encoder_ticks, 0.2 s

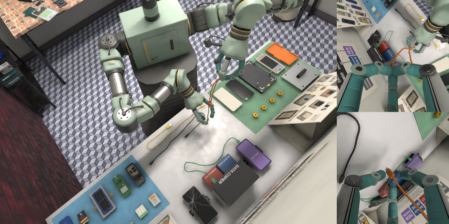R joints 86 8 -96 128 75 -108 125, 429 96 909, 58 33 -74, 62 41 67, 32, tips 0 -24 147, 21 12 146, -21 12 146. L joints 127 48 -84 109 147 -99 111, 442 145 1205, 31 -40 -86, -94 -25 -22, 0, tips 0 7 133, 7 -4 133, -7 -4 134. Torso joints 308. Base. Camera 871 -105 1873, -49 4 -87, 30 95 -12
3027,2135,953,3509,2902,816,3468,32,0,-24,147,21,12,146,-21,12,146,3490,2590,1090,3290,3725,926,3306,0,0,7,133,7,-4,133,-7,-4,134,308,0,0,2048

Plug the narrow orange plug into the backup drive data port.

3028,2129,953,3504,2905,814,3470,26,0,-20,147,18,10,146,-17,10,146,3490,2590,1090,3290,3725,926,3306,0,0,-4,124,-8,5,121,8,4,121,308,0,0,2048
